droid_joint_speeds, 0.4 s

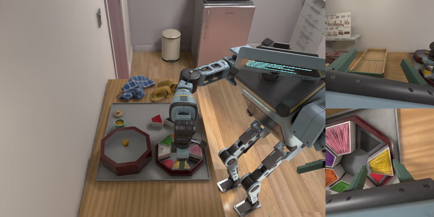R joints 127 0 -95 60 -83 88 -94, 585 33 65, -1 0 -100, 43 90 0, 64. L joints 35 63 57 129 -96 68 -7, 430 453 387, 97 -25 -7, -26 -92 -30, 110. Torso joints 324. Base. Camera 954 577 970, -34 -66 -67, -89 45 0

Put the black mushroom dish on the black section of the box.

[0.16, 0.60, -0.01, 0.82, 0.09, 0.01, -0.08, 0.42, 0.00, 0.01, 0.00, 0.00, 0.00, 0.00, 0.00, 0.00, -0.002, 0.000, 0.000, 0.000]
